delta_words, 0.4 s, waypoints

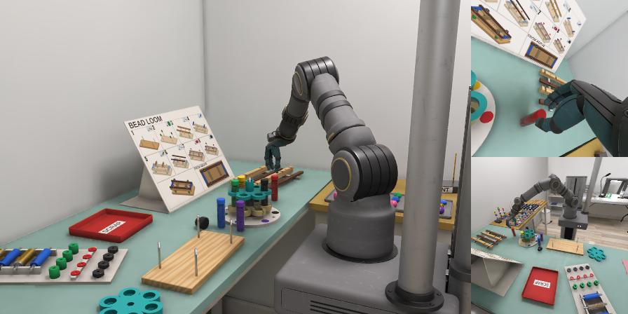R 118 383 1446, 0 100 0, -40 -1 92, 29, tips 12 19 104, 18 59 105, 3 60 105. Base. Camera 501, 0 23 97, 100 1 0

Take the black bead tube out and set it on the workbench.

R left 32 up 22 near 104 tipnear 1 cw 23 open 6t500497500i500503500m500503500 B500500500
